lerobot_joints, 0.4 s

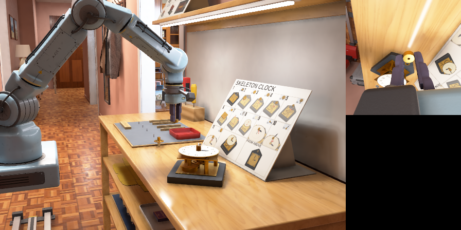R joints 35 38 36 97 -44 64 -126, 576 -103 145, 0 0 -100, 87 50 0, 19. Torso joints 503. Base. Camera 168 -1255 387, 33 93 -19, 94 -33 0
{"j1.pos": 35.4, "j2.pos": 37.5, "j3.pos": 36.2, "j4.pos": 96.7, "j5.pos": -43.5, "j6.pos": 64.0, "j7.pos": -126.4, "grip.pos": 26, "t1.pos": 502.9, "forward.pos": 0.0, "left.pos": 0.0, "turn_left.pos": 0.0}

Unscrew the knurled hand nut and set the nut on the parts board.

{"j1.pos": 21.2, "j2.pos": 36.7, "j3.pos": 30.8, "j4.pos": 100.7, "j5.pos": -39.1, "j6.pos": 57.7, "j7.pos": -92.0, "grip.pos": 0, "t1.pos": 502.8, "forward.pos": 0.0, "left.pos": -0.3, "turn_left.pos": 0.0}
